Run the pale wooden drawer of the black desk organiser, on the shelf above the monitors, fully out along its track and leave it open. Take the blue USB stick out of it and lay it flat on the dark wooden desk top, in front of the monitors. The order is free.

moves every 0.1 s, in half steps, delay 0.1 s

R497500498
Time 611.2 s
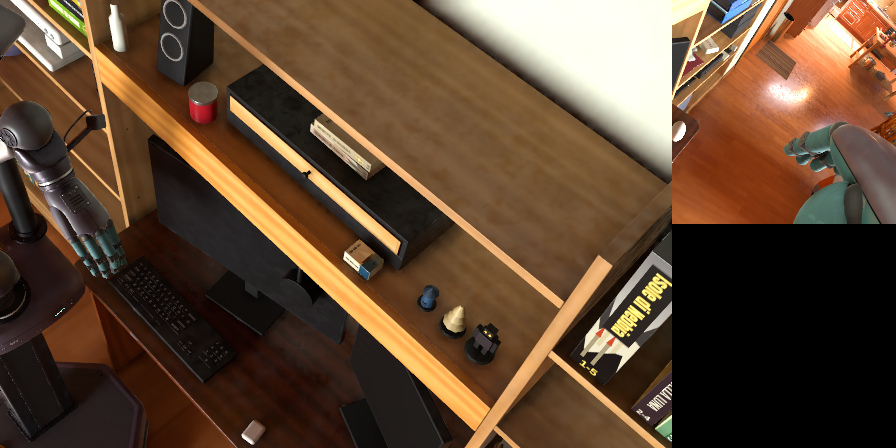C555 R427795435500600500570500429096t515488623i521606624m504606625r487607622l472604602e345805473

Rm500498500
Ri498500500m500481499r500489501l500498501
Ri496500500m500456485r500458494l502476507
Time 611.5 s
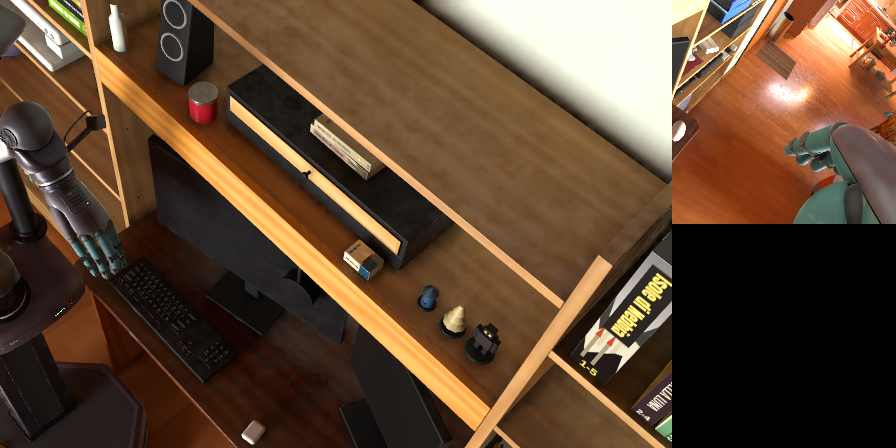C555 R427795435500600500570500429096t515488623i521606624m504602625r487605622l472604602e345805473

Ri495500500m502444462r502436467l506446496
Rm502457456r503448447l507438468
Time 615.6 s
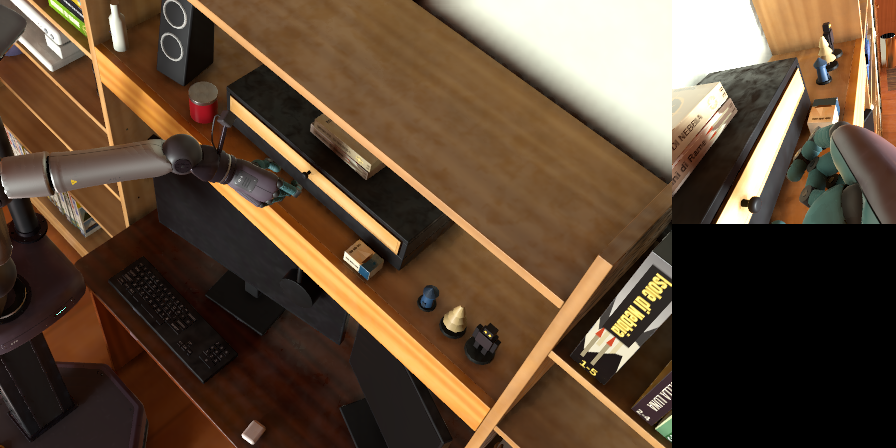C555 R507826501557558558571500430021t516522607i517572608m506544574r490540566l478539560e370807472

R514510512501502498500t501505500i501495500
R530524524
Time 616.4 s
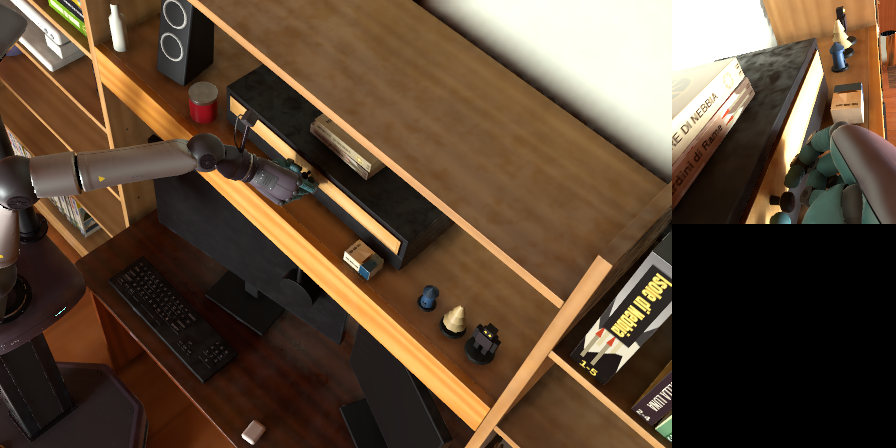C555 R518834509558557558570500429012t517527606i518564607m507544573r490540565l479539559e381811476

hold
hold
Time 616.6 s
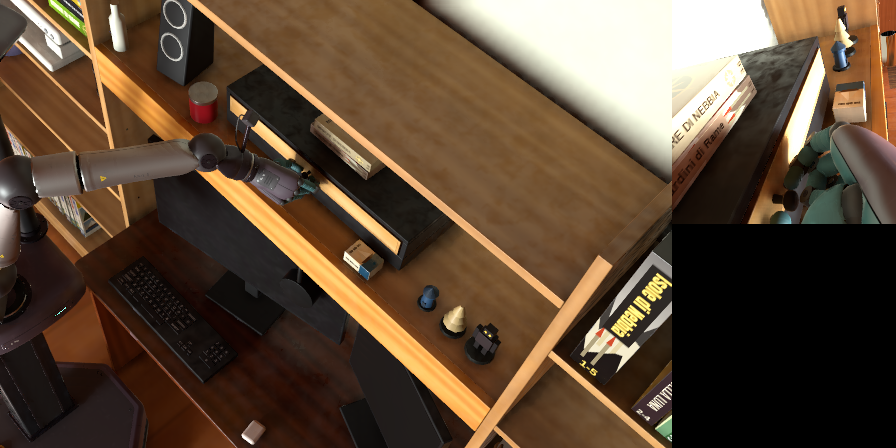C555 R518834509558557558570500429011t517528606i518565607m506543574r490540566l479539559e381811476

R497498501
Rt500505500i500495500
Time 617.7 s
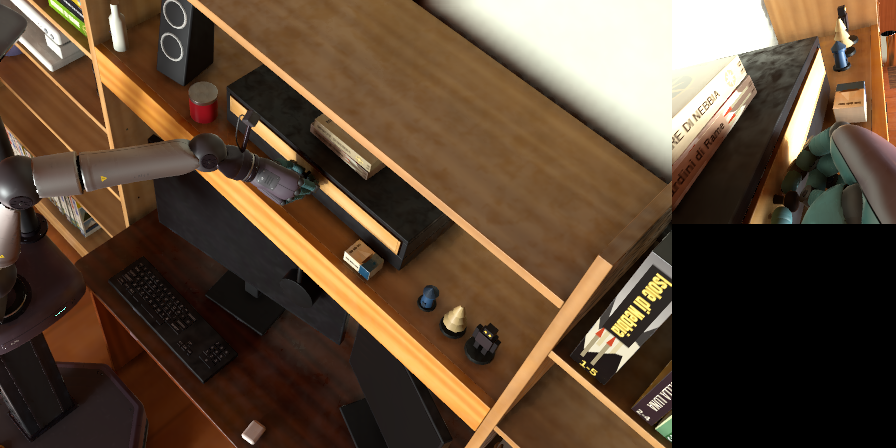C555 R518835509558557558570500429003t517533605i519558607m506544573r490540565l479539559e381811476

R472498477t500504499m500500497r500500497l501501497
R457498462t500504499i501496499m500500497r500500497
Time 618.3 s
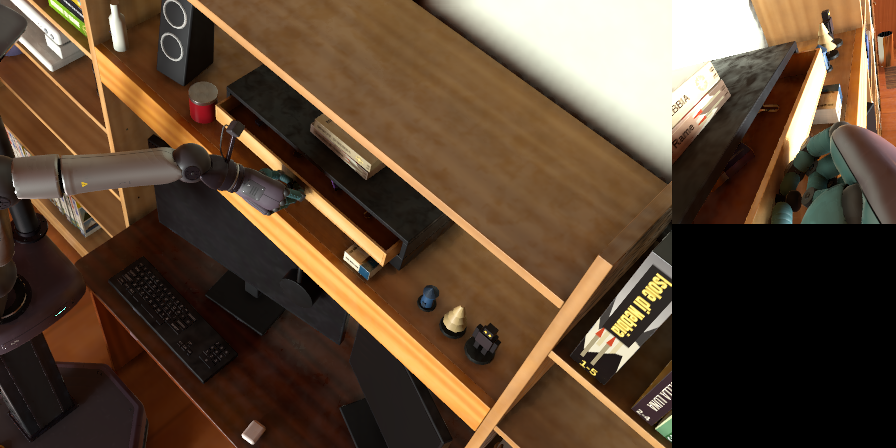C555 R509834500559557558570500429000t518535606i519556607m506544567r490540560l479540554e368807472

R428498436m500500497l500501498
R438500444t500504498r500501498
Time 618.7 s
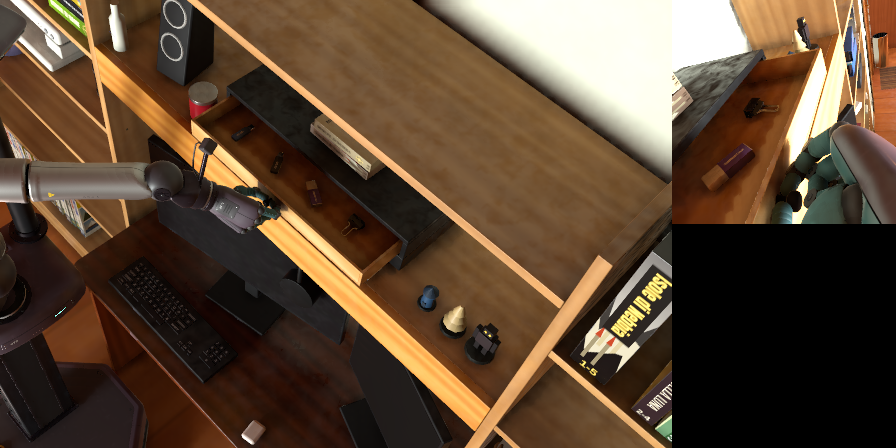C555 R498834489559557558570500429000t518536606i519556607m506544564r490541558l478541552e359805471

R465498473t500505498m500501499r500501499l500501499
R472498480t500506497i501494497r499501499
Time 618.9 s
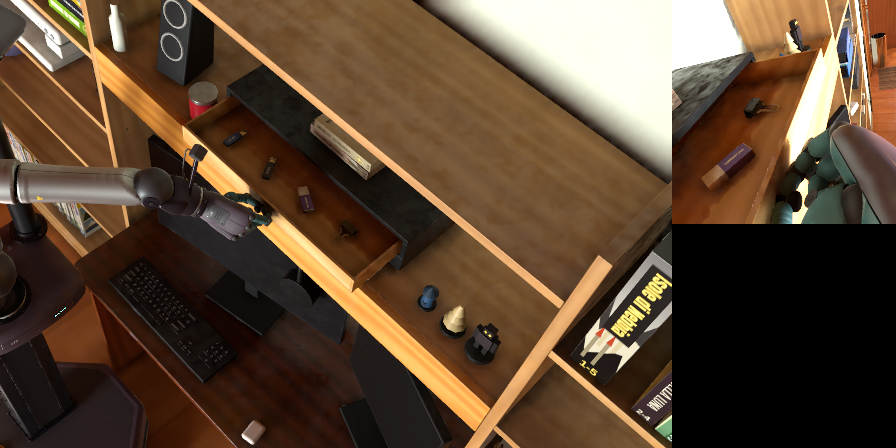C555 R495834486559557558570500429000t518536606i519556607m506544563r490541557l478541551e355805471

R478500485t500507497i501492497r499502499
R484500491t501508496i502491496
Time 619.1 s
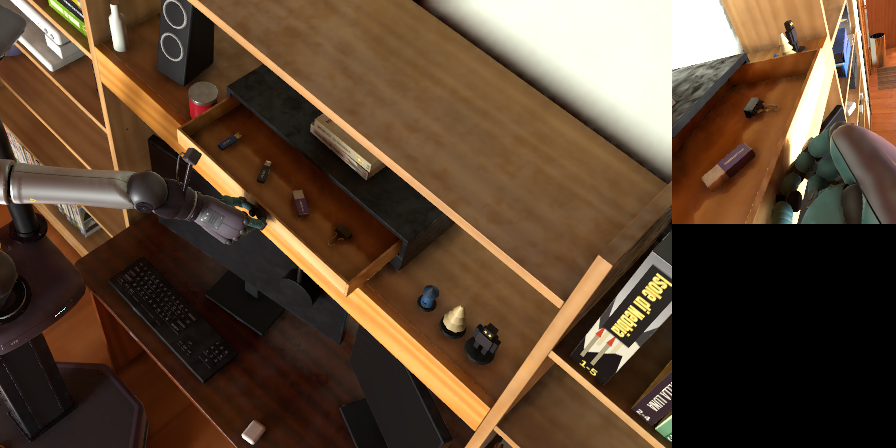C555 R492834483558557558570500429000t518536606i519556608m506545563r490542556l478542551e352805471

Rt500509495i502489494r500501500
Rt500510495i502488493
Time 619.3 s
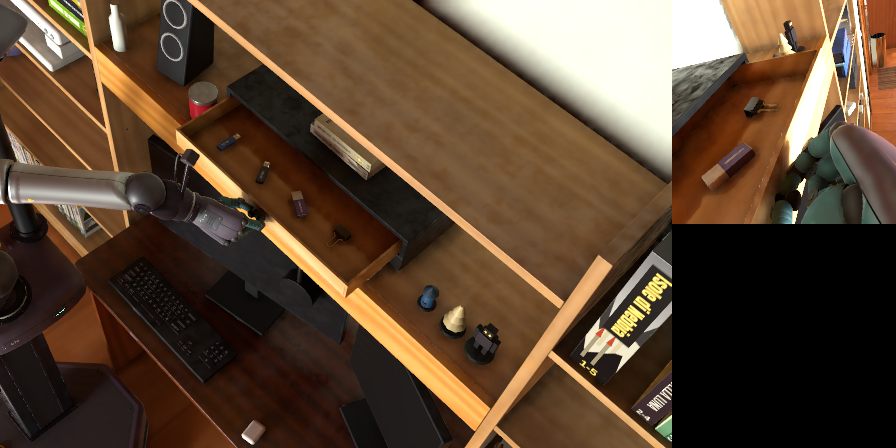C555 R492835483558557558570500429000t519536606i519556608m506545563r490543556l478542551e352805472

hold
R490498494
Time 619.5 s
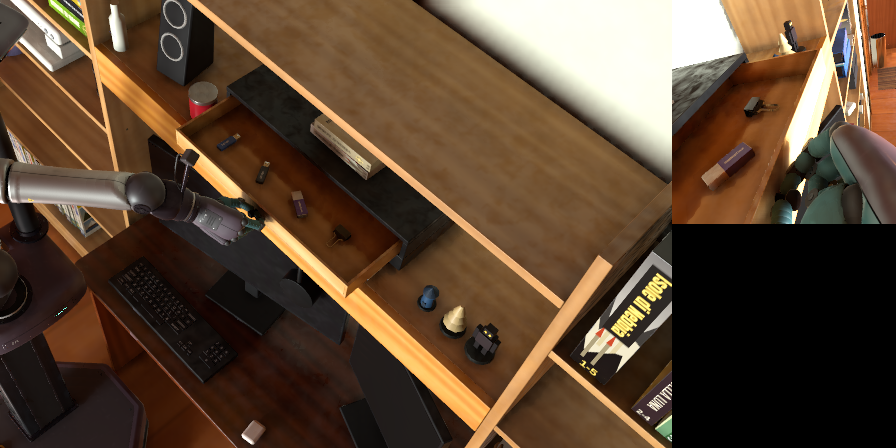C555 R492835483558558558570500429000t520536607i522556608m506545563r490543556l478542551e351805472

Rt498508494i496491494
Rt499504497i496498498
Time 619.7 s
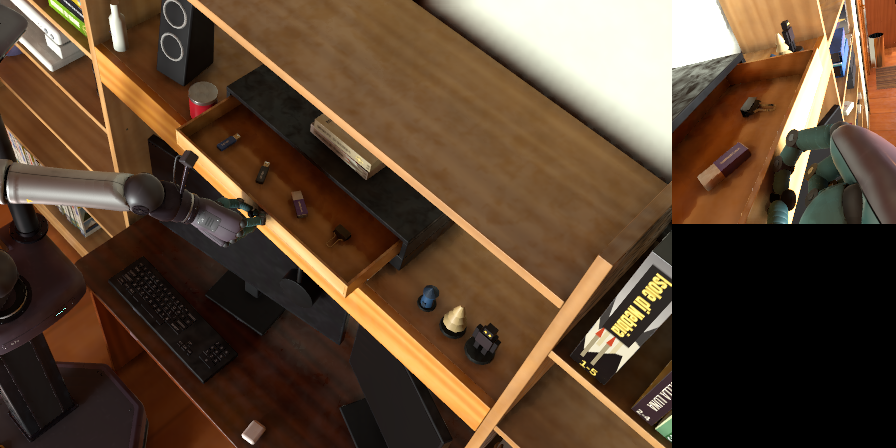C555 R491835482559557557570500428000t521535608i526554608m506545563r490543556l478542551e351805472

R493502500t500499499i499502500
R494504499t500496501i502503500
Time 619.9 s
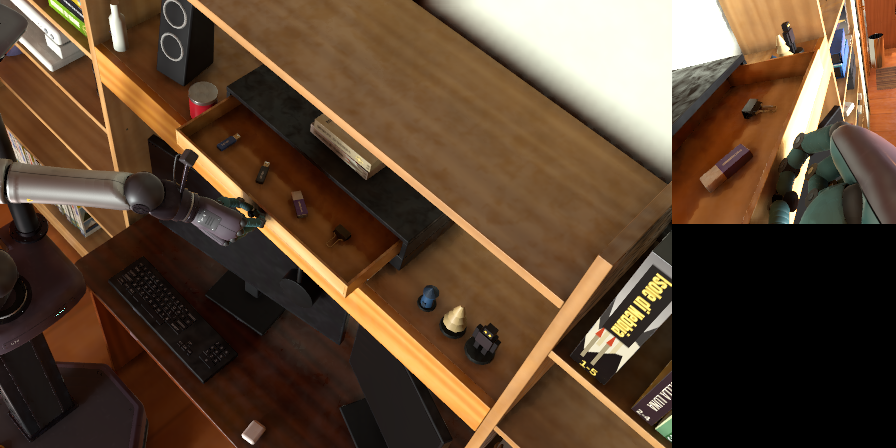C555 R492834483559557557570500429000t520536607i521556608m506545563r490543556l478542551e351805472

Rt500494501i502505500
R498490499t497487500i498514499m500499505r500498503l501498504
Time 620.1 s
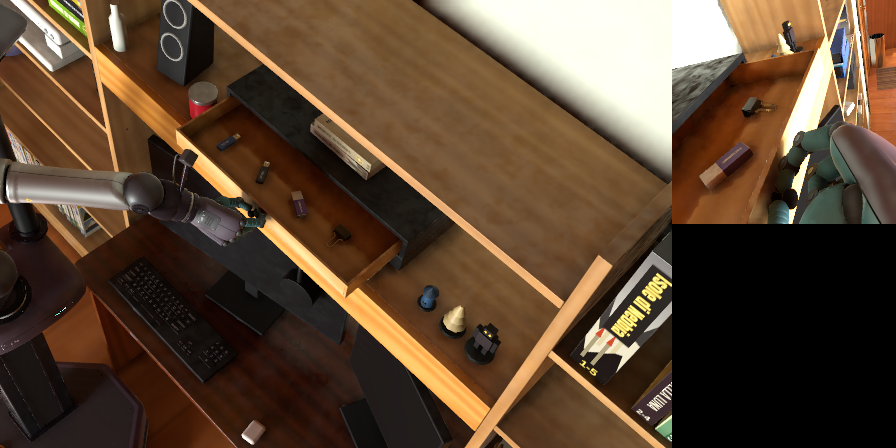C555 R491835483558557557570500429003t520534607i523559609m506545563r490543556l478542551e351805471

R499474502499500502500t497491499i494515498m500499506r500499503l500499503
R497460501492498507500t497493500i495510499m500500506r500498506l501498506
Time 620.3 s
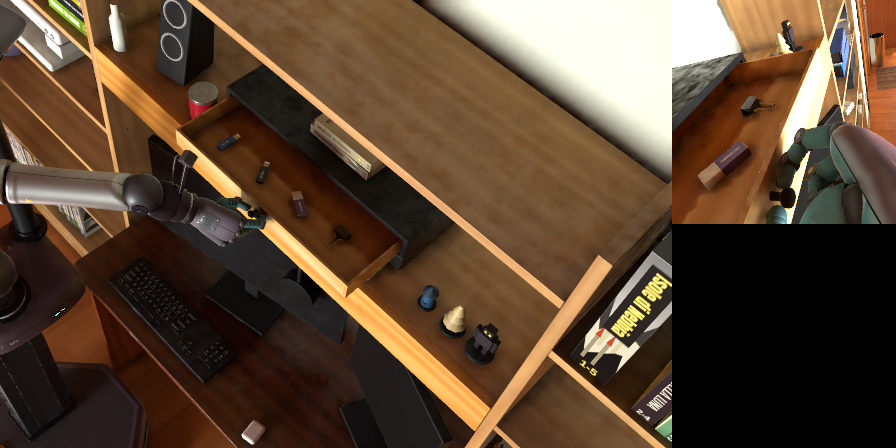C555 R491835483558557557570500429009t520529608i523563608m506545564r490543557l478541551e352805471

R496454500483496513500t499499499i496502500m500500506r500499503l500499503
R491450504476494518500i498498501m500500505r500500502l500500503
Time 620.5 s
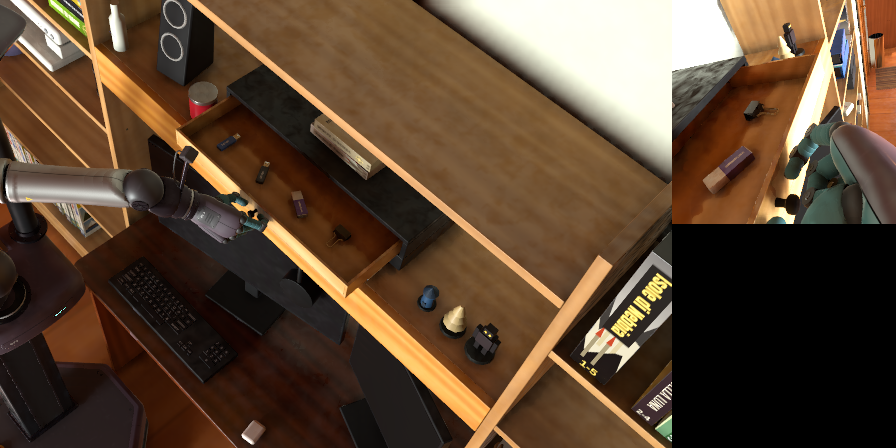C555 R491831483556560556571500429020t518523607i519573607m506544569r490541561l478540555e353805471

R488448514472494525500m500499504r500500502l500500502
R481456533468492528500t499500500i499498500m500500502
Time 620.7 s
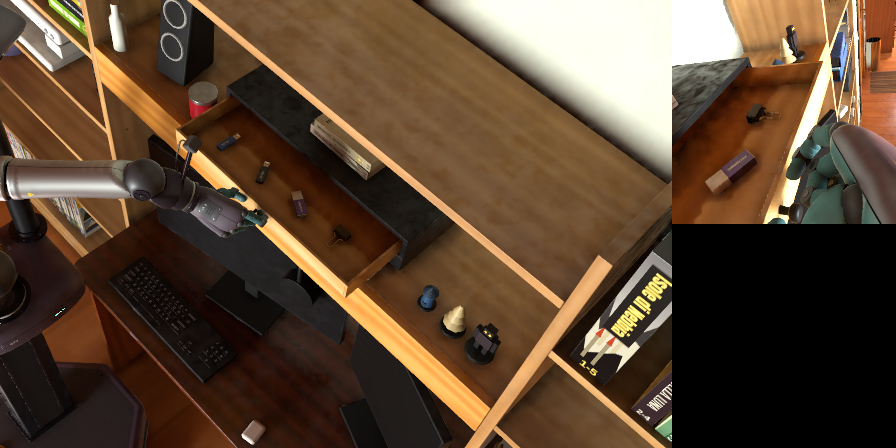C555 R490827483551568552572499431019t517523606i517572608m506544573r490541562l478540557e355805471

R476468551467492530500r500500502
R467482569466492527500r500500502l501500501
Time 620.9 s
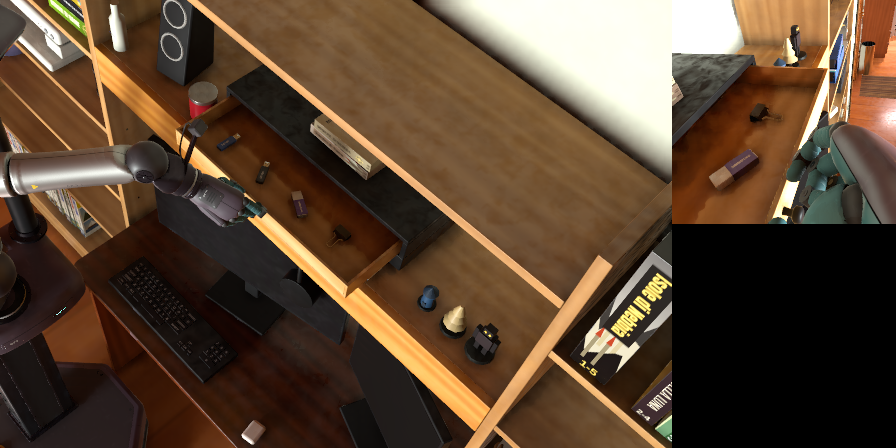C555 R489823486544577546574499433019t517523606i517571608m506543574r490541563l478540558e359805471

R464490583466494527500
R461496593465494529500l501500501
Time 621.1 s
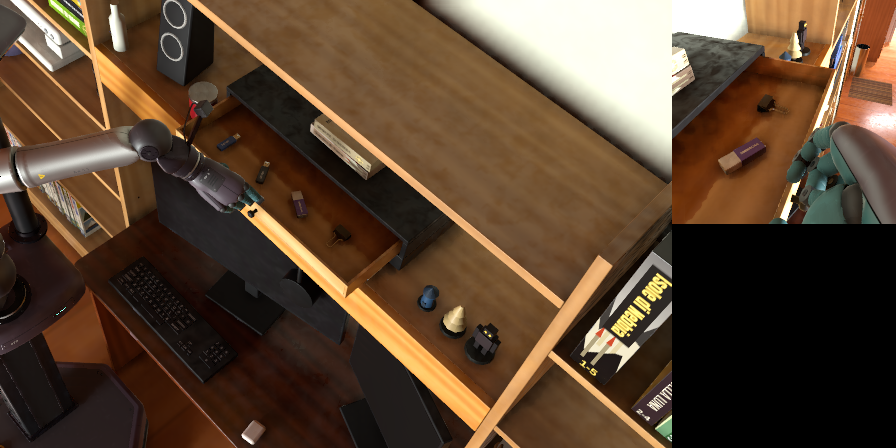C555 R487822490538583541575498434018t517523606i517570608m506544574r490541564l478540558e360805471

R460498595467492530500r500499501
R460502595467492530500
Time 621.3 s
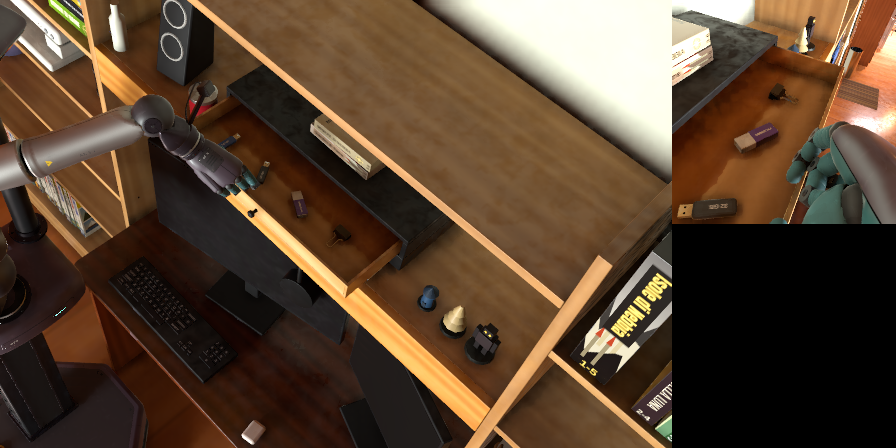C555 R482822500528591530577498436018t517523606i517570608m506544574r490541565l479540559e367807473

R460504595467492530500r500499501
R461510597468492528500
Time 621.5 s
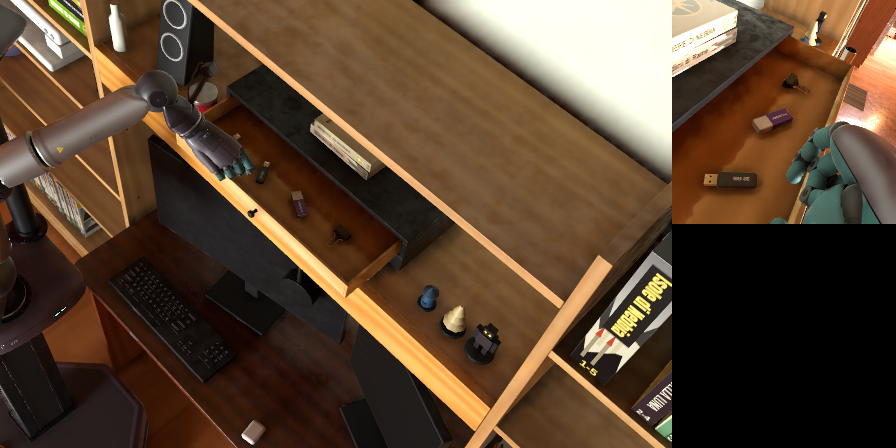C555 R479823508518596521579498438018t517523606i517570608m506544574r490540565l479539559e373808477

R460516595470494524500
R463520585475494520500
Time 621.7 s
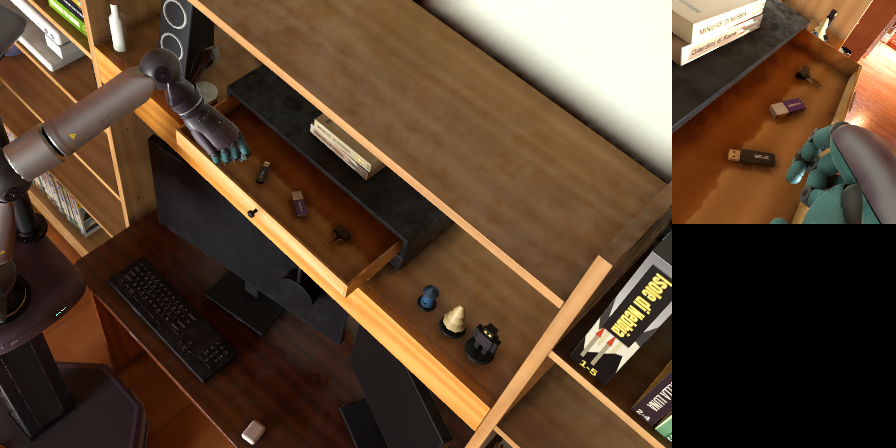C555 R475824516510599511580499440018t517523606i517570608m506544574r490540566l479540559e379811482

R467518569481496517500
R479512541489498512500
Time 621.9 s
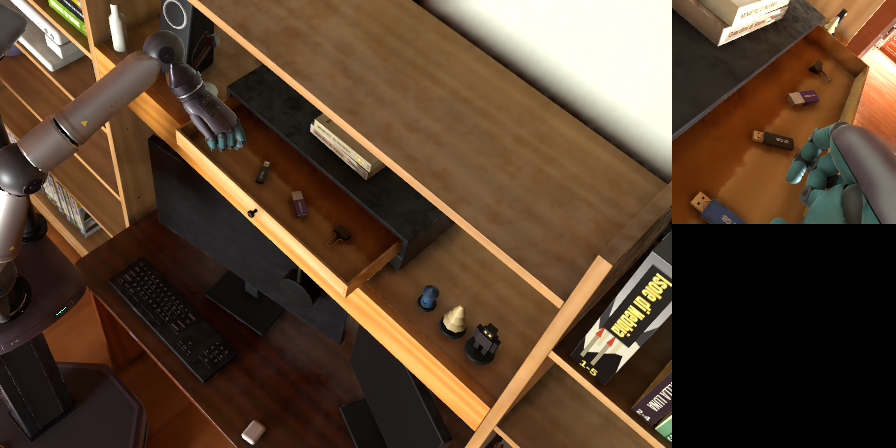C555 R473825522505600505581499441018t517523606i517570608m506544574r490540566l479540559e381812485

hold
R495502501
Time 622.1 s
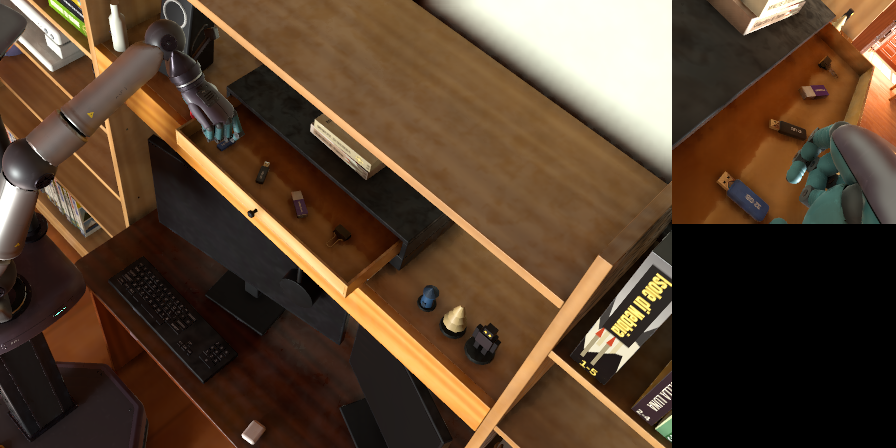C555 R470826527501600501581500442018t517523606i517570608m506544574r490540566l479540559e384814489

hold
hold
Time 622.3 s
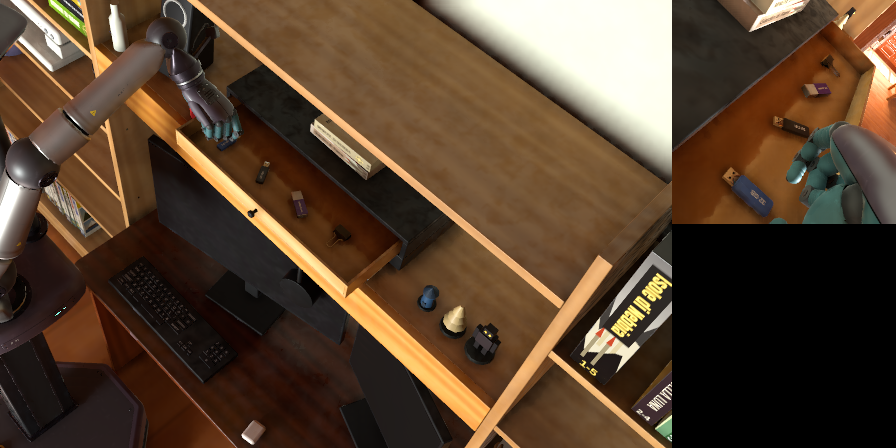C555 R470827527500600500581500442018t517523606i517570608m506544574r490540566l479540559e384814490

R506510501502508497500i500499500
R516520504503518495500t501503499i501497499m500500499r500500499
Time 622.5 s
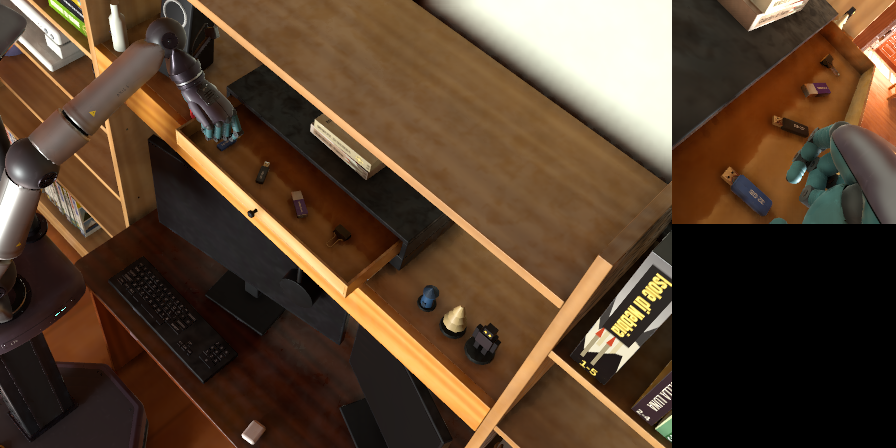C555 R470827527500600500581500442018t517523606i517570608m506544574r490540566l479540559e384814490

R519536506502522497500t500501500i500499500m500500501r500501500
R518546505500518500500t500503499i500497499m500500499
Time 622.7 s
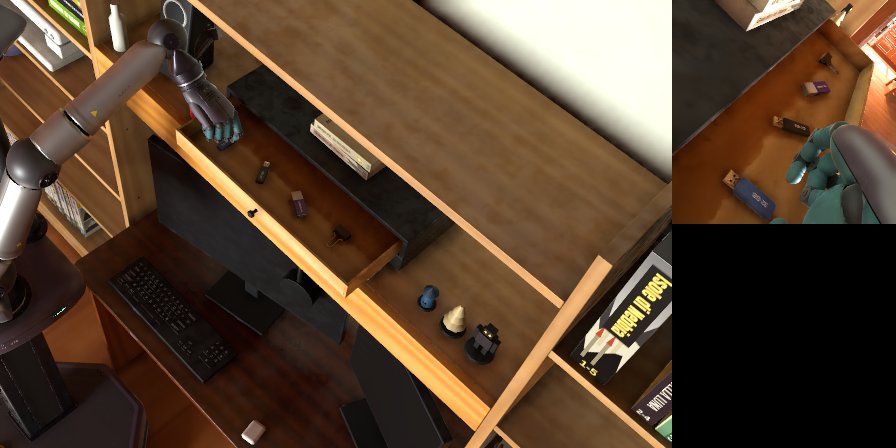C555 R472829528502600501577499437016t517525606i517569607m506544574r490540566l479540559e386816492

R510548503499510502500t500500501i500500501m500500501r500500501
R503542499498504503500
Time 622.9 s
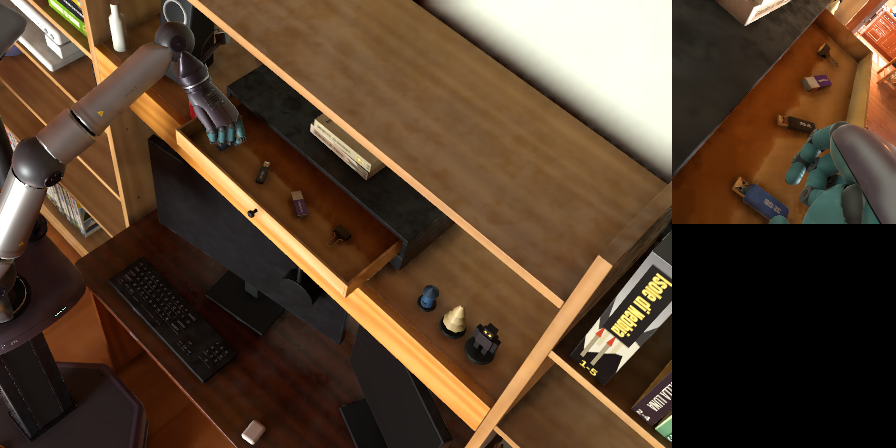C555 R473832529502600501575499433016t517525606i517568608m506544574r490541566l479540559e387816492

R498526496i500501500
R497512498
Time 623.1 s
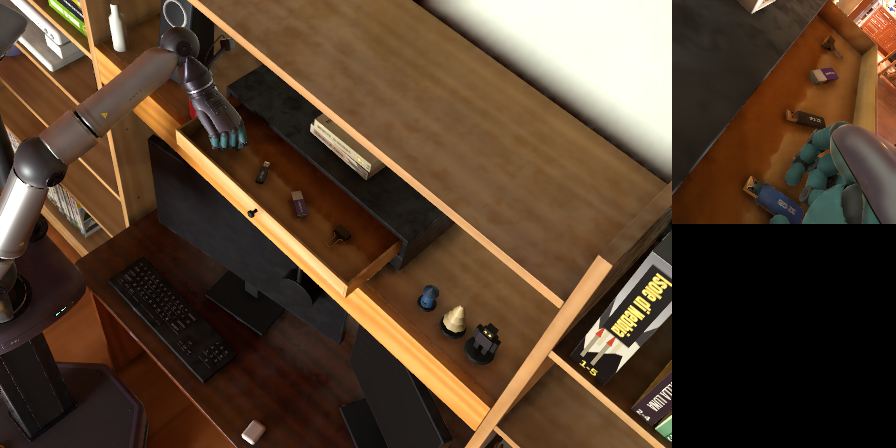C555 R474836529501600501573500432015t517525607i517568608m506544574r490540566l479540559e387816492

hold
Rt500500499
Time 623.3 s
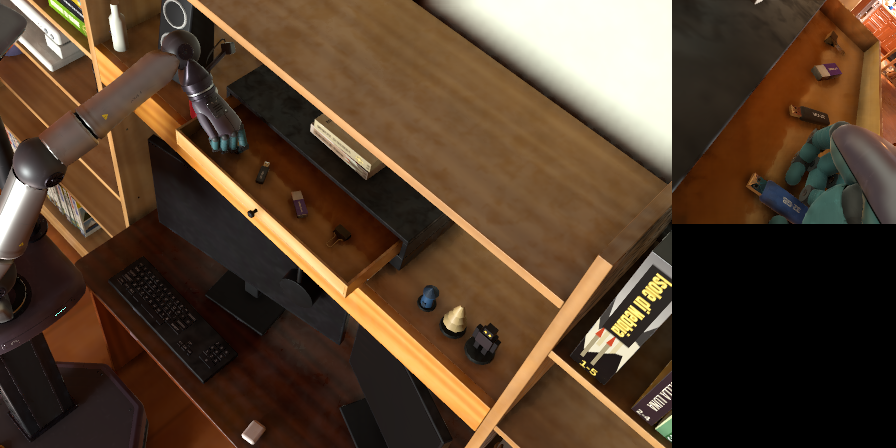C555 R474838528500600500573500432016t517525607i517568608m506544574r490540566l479540559e387816492

hold
Rt500505499i500495500
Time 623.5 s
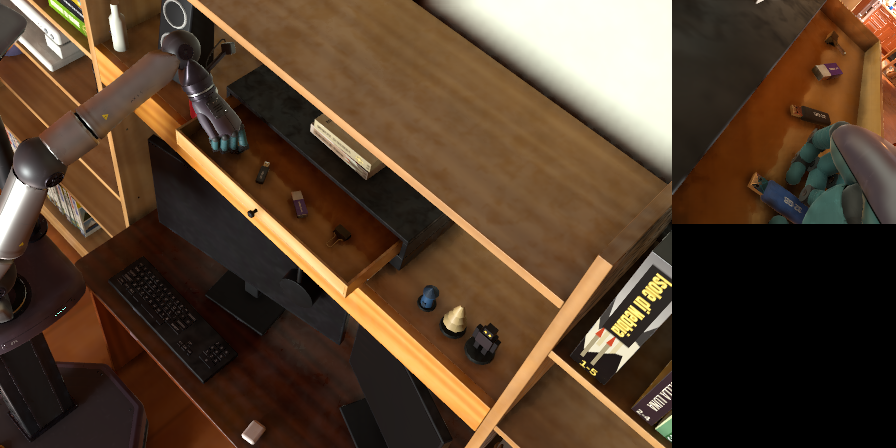C555 R474838529500600500573500432016t517525606i517569607m506544574r490540566l479540559e387816492

hold
Rt501504500
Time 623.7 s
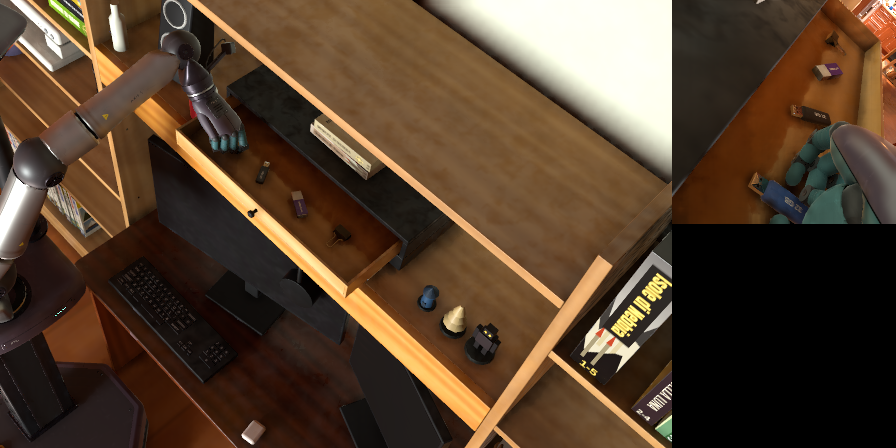C555 R474838529500600500573500432013t517527606i517566608m506544574r490540566l479540559e387816492

Ri501495500
Rt500501500
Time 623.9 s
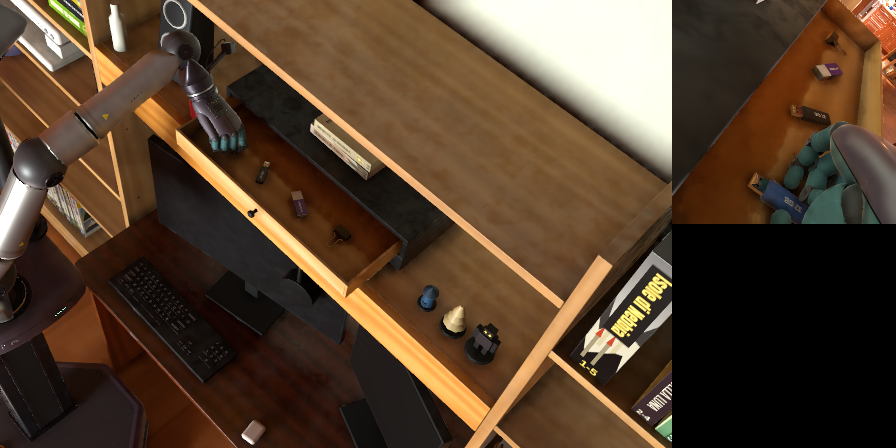C555 R474838529500600500573500432009t517530606i518564608m506544574r490540566l479540559e387816492

Rt500502500i501495500
Ri500498500
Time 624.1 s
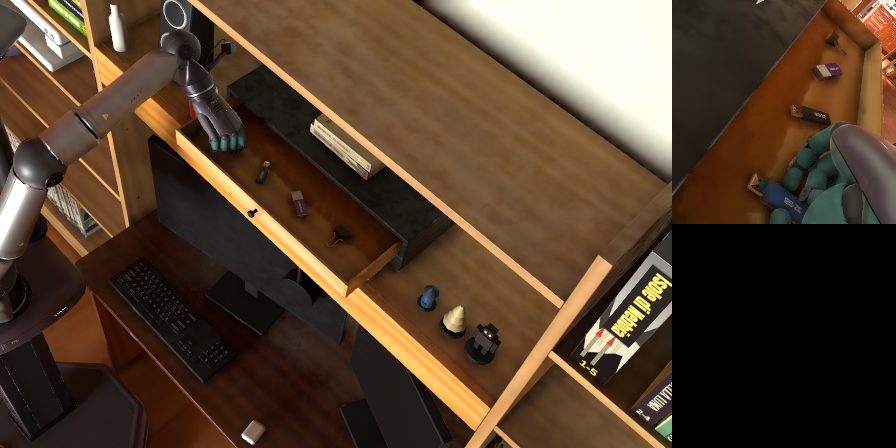C555 R474838529500600500573500432007t517530606i518561608m506544574r490540566l479540559e387816492

Rt500501499i500498499m500500499r500500499
Rt500503498i500496497m500500497r500500497l500500498
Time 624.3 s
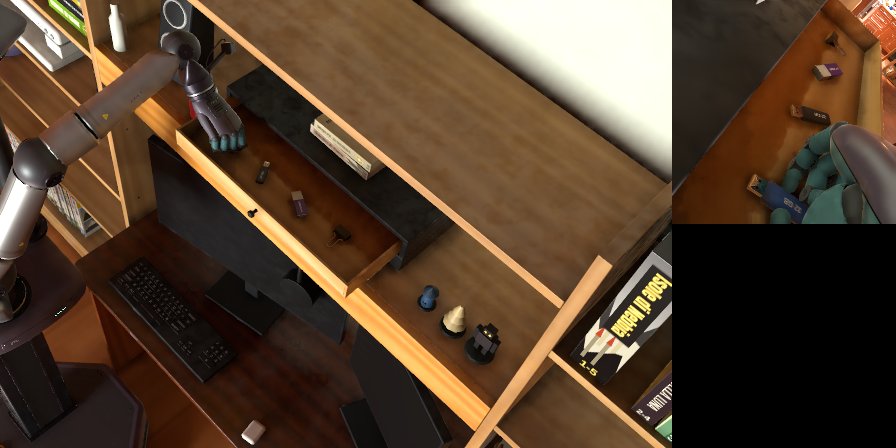C555 R474838529500600500573500432006t517531606i518561608m506544574r490540566l479540559e387816492

Rt501506497i501494496
R497498498i501494497m500500497r500500497l500500497
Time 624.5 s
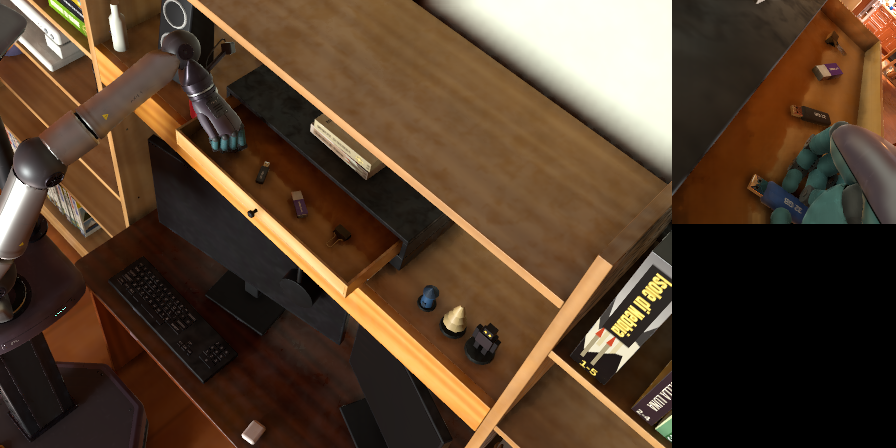C555 R474838529500600500573500432006t518532606i518561607m506544572r490540564l479540558e387816492

R497488498t500506498i501492497m500500497r500500497
R497476498m500500497r500500497l501501498
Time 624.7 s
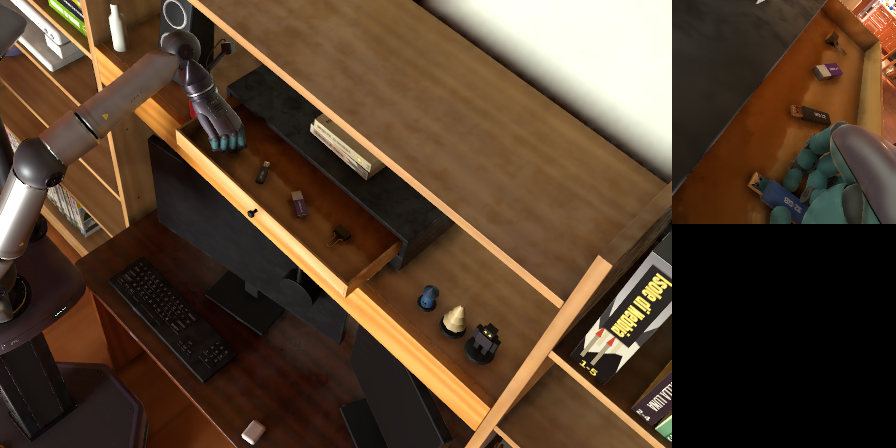C555 R474838529500600500573500432005t518532606i518561608m506544571r490540563l479540557e387816492

R495458497500500496500m500500497r500500497l501501498
R493446496503500490500t500506497m500500497r500500497l500501498
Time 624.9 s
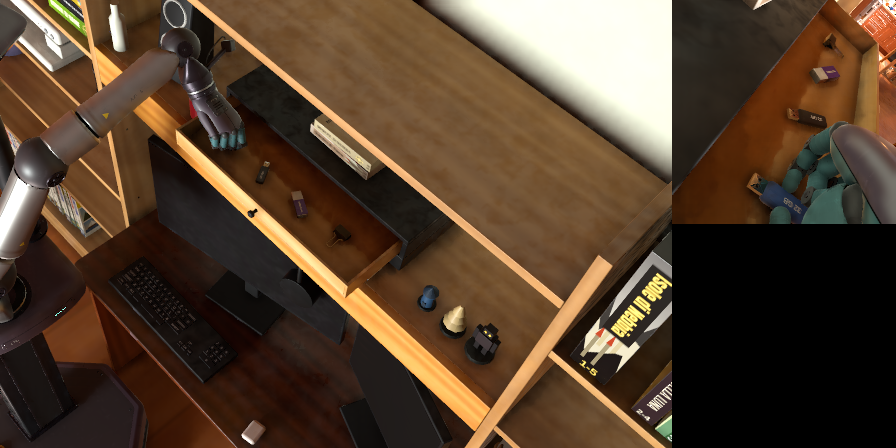C555 R474836529500600500573500432005t518532607i518560608m507544569r490540561l479540555e387817492

R492432493507500483500
R489430491509500480500m500500497r500501497l500500498
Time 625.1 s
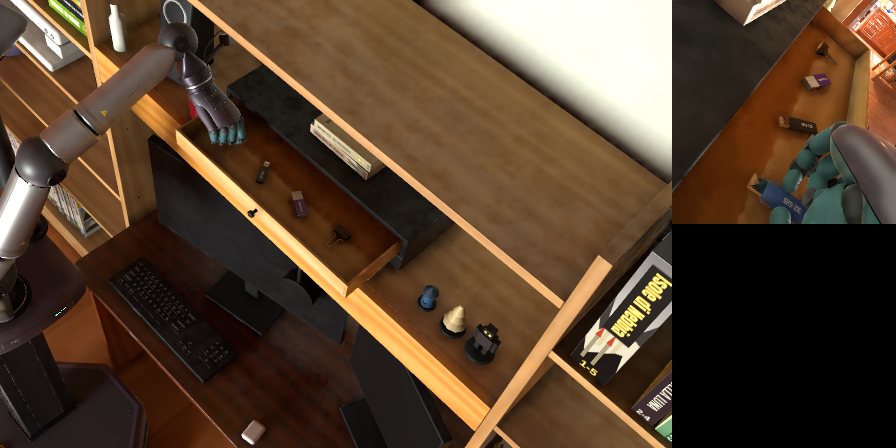C555 R474829528505600502573498432005t518532607i518560608m507544567r490540559l479541554e387816493

R491448492
R493474496m500500497l500501498
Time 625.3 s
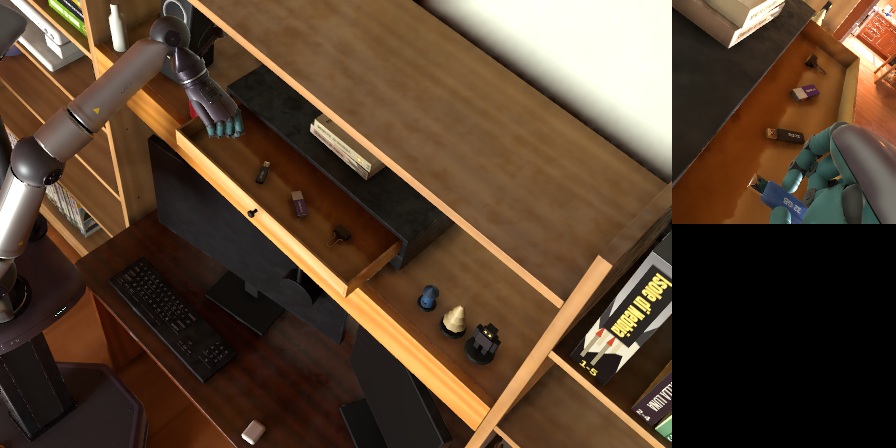C555 R473823528511599505573495432005t518532607i518560608m507544565r490541558l479541553e385815492

R497492501501500498500
Rm500501498r499501499
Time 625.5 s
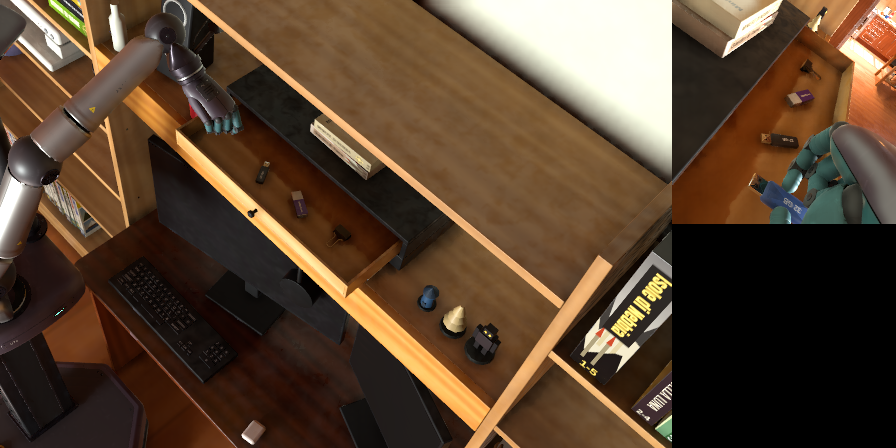C555 R473822528511599505573495432005t518532607i518560608m507544564r490541557l478541552e385815492

hold
hold
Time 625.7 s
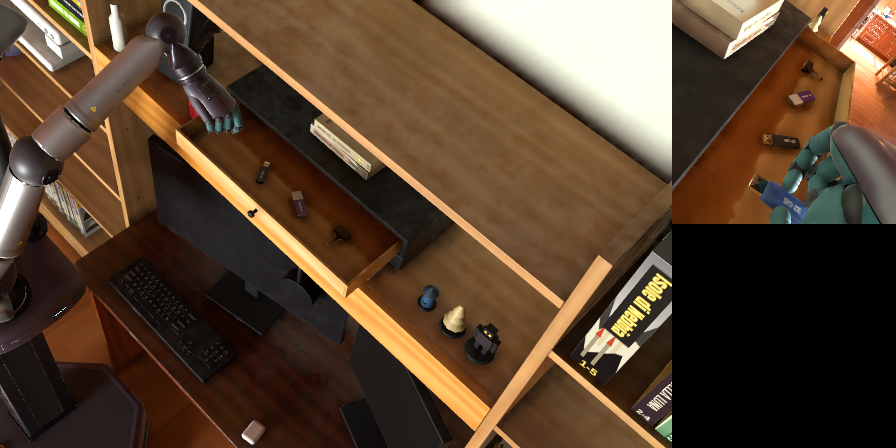C555 R474823528511599505573495432006t518532607i518560608m507544563r490541557l478542552e385815493

Rr500502499l500500499
R496500495
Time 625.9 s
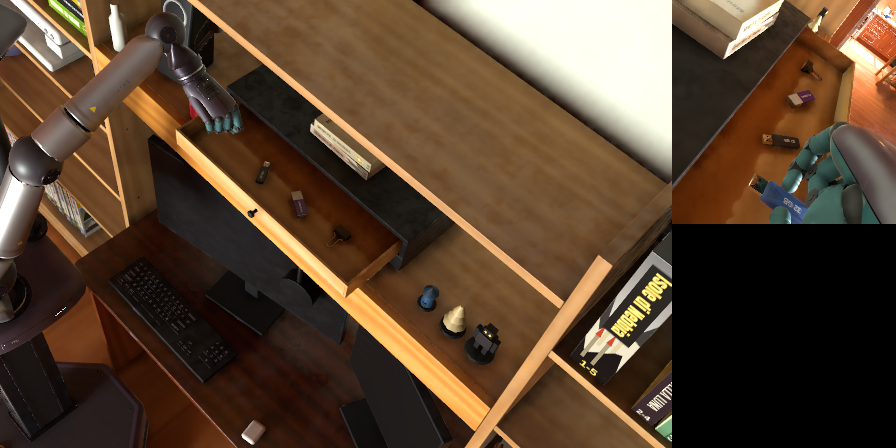C555 R473822528511599505573495432006t518532607i518560608m507545563r490542556l478542551e385815492

hold
R496498495
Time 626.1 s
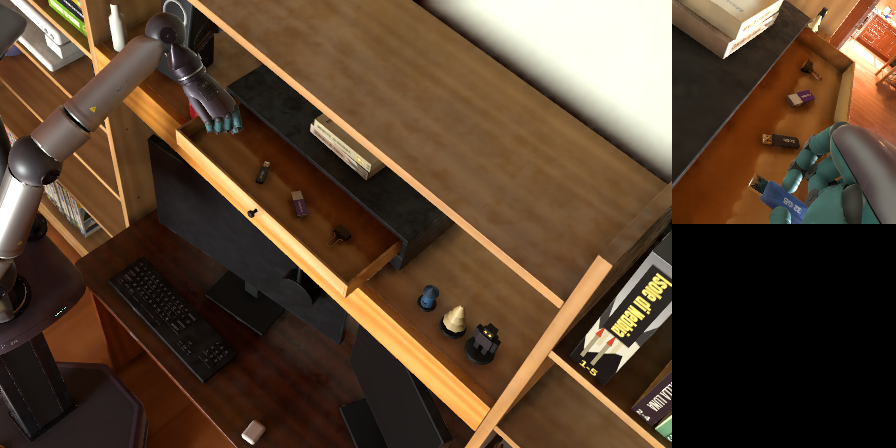C555 R474823528511599505573495432006t518532607i518560608m507545563r490543556l478542551e385815492

hold
hold
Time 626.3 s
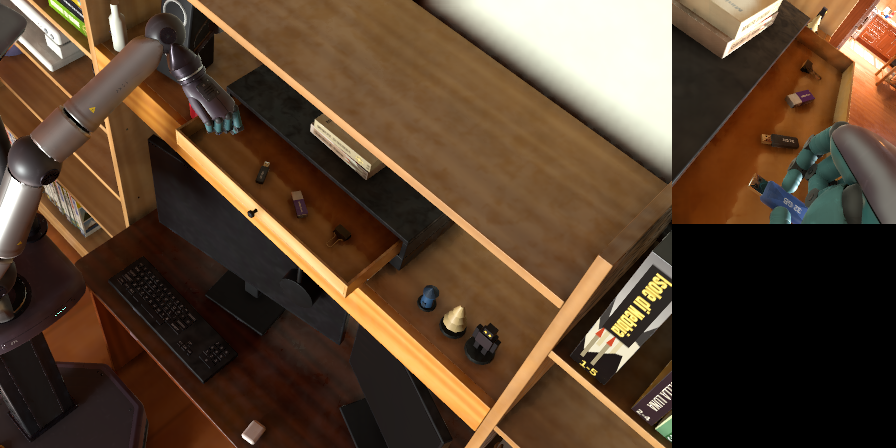C555 R473822528511599505573495432006t518532607i518560608m507545563r490543556l478542551e385815492

hold
R484496475499490502500
R471492449499478502500
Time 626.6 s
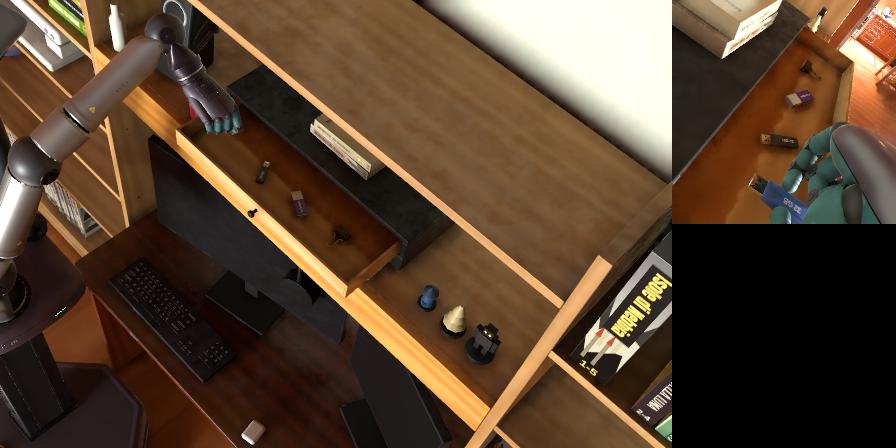C555 R473822527511599505573495432006t518532607i518560608m507545563r490543556l478542551e385815492

R456486420496468502500
R448482406495462504500
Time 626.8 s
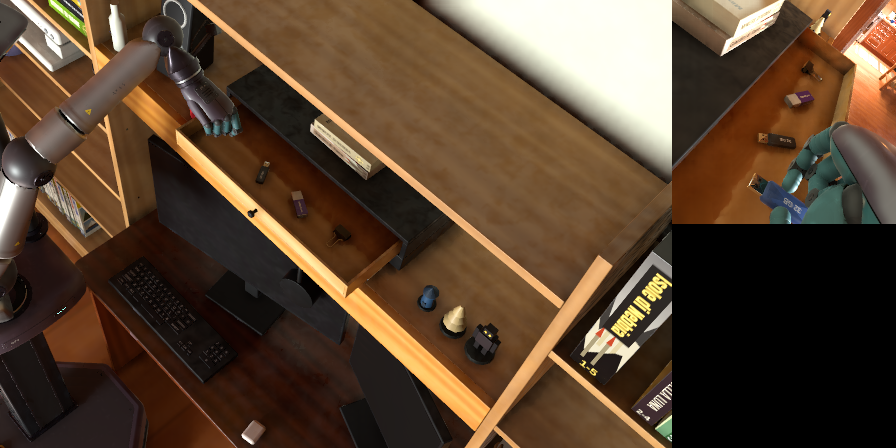C555 R472822524510599505577495436006t518532607i518560608m507545563r490543556l478542551e381812488

R446486400495458504500
R449492400495454504500
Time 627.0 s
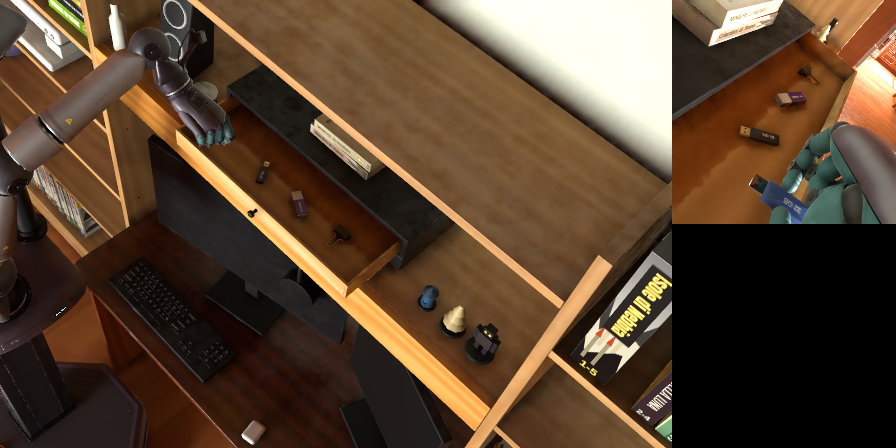C555 R466820514508600504585495448006t518532607i518560608m507545563r490543556l478542551e367807477

R449500395495454504500
R452508394494454506500
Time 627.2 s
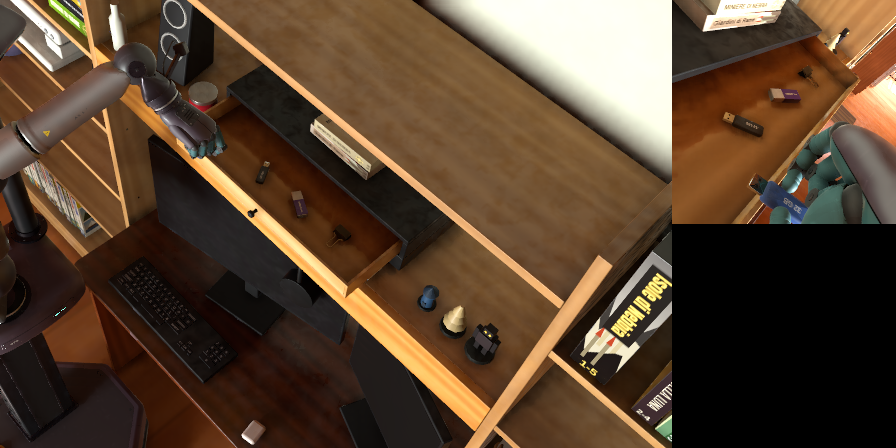C555 R462820505506600504592496461006t518532607i518560608m507545563r490543556l478542551e357805473

R458524400494456506500
R468542410495458504500
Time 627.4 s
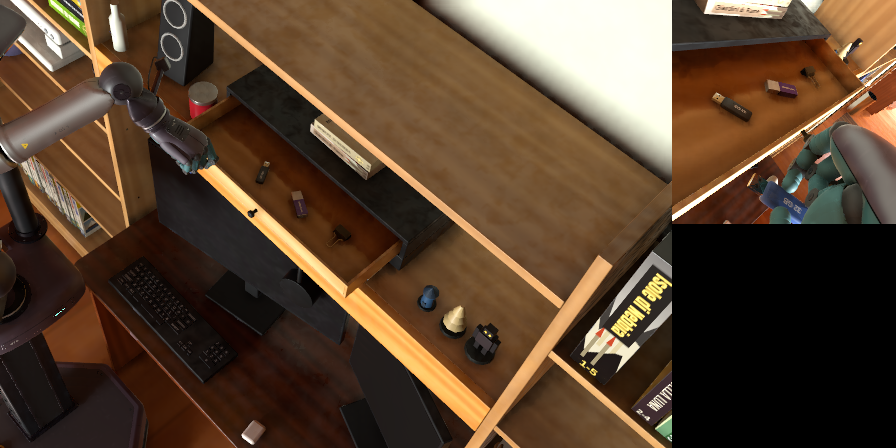C555 R459821498504600503596497471006t518532607i518560608m507545563r490543556l478542551e353805472

R477572427496468502500
R487600442497480501500
